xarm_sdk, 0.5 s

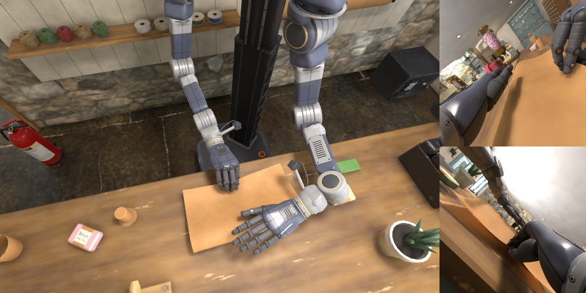R 440 218 928, 50 52 -70, 31 64 70, 0, tips 14 40 125, 21 50 126, 4 48 126, -12 47 122, -27 49 110. L 513 340 930, 40 -24 -88, -76 45 -47, 30, tips 56 -104 74, 27 -143 97, 4 -153 102, -18 -145 98, -39 -121 88. Camera 660 306 1608, -41 -26 -87, -53 85 0
right.set_servo_cartesian([440.5, 217.7, 928.3, 134.7, 9.1, 145.1])
right.set_gripper_position(0)
right.move_thumb(14.3, 39.5, 125.0)
right.move_index(20.8, 50.1, 125.5)
right.move_middle(4.0, 48.4, 126.4)
right.move_ring(-12.4, 47.0, 121.9)
right.move_little(-27.3, 48.9, 109.7)
left.set_servo_cartesian([512.6, 339.5, 929.8, -151.9, 0.0, -120.9])
left.set_gripper_position(262)
left.move_thumb(55.5, -103.8, 74.1)
left.move_index(26.7, -143.4, 96.6)
left.move_middle(4.1, -153.3, 102.0)
left.move_ring(-17.6, -144.6, 97.8)
left.move_little(-39.4, -120.7, 88.1)

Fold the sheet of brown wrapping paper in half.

right.set_servo_cartesian([440.5, 217.9, 928.2, 134.7, 9.1, 145.1])
right.move_thumb(15.8, 53.8, 120.3)
right.move_index(19.9, 40.6, 122.4)
right.move_middle(3.9, 44.0, 123.5)
right.move_little(-27.2, 48.9, 109.7)
left.set_servo_cartesian([516.8, 334.8, 862.1, -151.6, 0.4, -121.3])
left.set_gripper_position(264)
left.move_index(26.6, -143.4, 96.6)
left.move_middle(4.8, -152.7, 102.2)
left.move_ring(-17.5, -144.7, 97.8)
left.move_little(-39.9, -122.8, 85.2)
